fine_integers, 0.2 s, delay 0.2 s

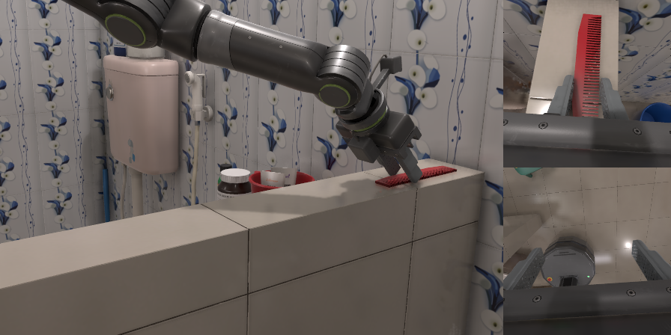R 641 -234 1099, 0 0 -100, 0 -100 0, 110. L 448 845 1016, -1 69 -72, 100 1 0, 32. Camera 1009 156 1244, -79 56 -26, 58 82 1
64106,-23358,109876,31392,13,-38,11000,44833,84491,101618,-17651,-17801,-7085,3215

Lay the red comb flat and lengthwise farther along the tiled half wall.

64087,-23355,109909,31400,10,-17,11000,44822,84500,102929,-17649,-17805,-7089,2774
